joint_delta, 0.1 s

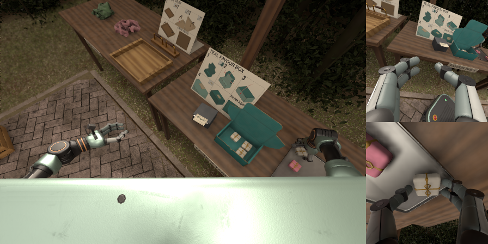R joints 4 43 49 29 -57 -19, 350 -684 25, 0 -32 -95, 100 -2 0, 59, tips 0 -38 145, 12 38 147, -12 37 146. L joints -30 49 100 129 -40 3, 407 287 206, 57 -73 -36, -71 -67 24, 30, tips 0 24 146, 12 -23 147, -12 -23 147. Torso joints 862. Base. Camera 116 0 825, 47 0 -88, -1 -100 0

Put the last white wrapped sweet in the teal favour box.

R501500499499500500490t500505500i500495500m500495500 L500500500500500500499t500500500i500500500m500500500 B500500500
